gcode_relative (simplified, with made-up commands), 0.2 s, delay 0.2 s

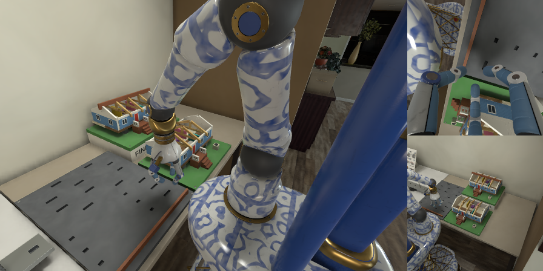R 318 60 120, -5 -3 -100, 98 -20 -5, 34, tips 0 -25 146, 21 12 146, -22 13 147. Base. Camera 27 415 558, 38 -77 -51, -88 -48 7

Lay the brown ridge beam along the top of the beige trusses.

G91 G1 X-7.7 Y18.8 Z-28.1 A0.0 B0.3 C3.2 S34.1
